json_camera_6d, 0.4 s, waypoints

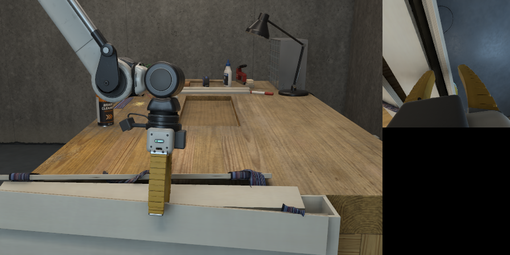R -65 163 827, -5 99 11, -8 10 -99, 62. Camera 478, 0 -97 -24
{"arm": {"position": [-0.065, 0.163, 0.827], "rotation": [0.996, 0.060, -0.070, -0.076, 0.104, -0.992], "gripper": 0.062}}

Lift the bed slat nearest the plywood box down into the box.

{"arm": {"position": [-0.067, 0.180, 0.829], "rotation": [0.996, 0.058, -0.070, -0.075, 0.103, -0.992], "gripper": 0.035}}
